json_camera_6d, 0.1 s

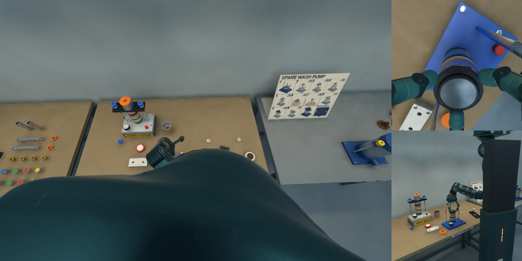R -142 136 776, 0 45 89, 4 89 -45, 53, tips 0 -33 152, 31 18 152, -31 18 152. Base. Camera 892, 0 -45 -89
{"arm": {"position": [-0.142, 0.136, 0.776], "rotation": [0.999, -0.041, 0.016, 0.044, 0.892, -0.450], "gripper": 0.053, "thumb": [0.000, -0.033, 0.152], "index": [0.031, 0.018, 0.152], "middle": [-0.031, 0.018, 0.152]}, "base": [0.000, 0.000, 0.000]}

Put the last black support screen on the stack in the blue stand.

{"arm": {"position": [-0.142, 0.139, 0.779], "rotation": [0.999, -0.041, 0.016, 0.044, 0.893, -0.448], "gripper": 0.038, "thumb": [0.000, -0.028, 0.151], "index": [0.026, 0.015, 0.151], "middle": [-0.025, 0.015, 0.151]}, "base": [0.000, 0.000, 0.000]}
